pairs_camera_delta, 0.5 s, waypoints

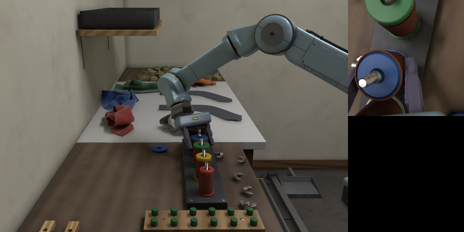R 49 83 990, 25 92 -29, -93 14 -35, 58. Base. Camera 444, 0 -95 -32

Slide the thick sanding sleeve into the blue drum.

position x=-9 y=-57 z=-13 rotation rx=-1.6 ry=+3.8 rz=+2.1 | base forward=+0 left=+0 turn_left=+0.0
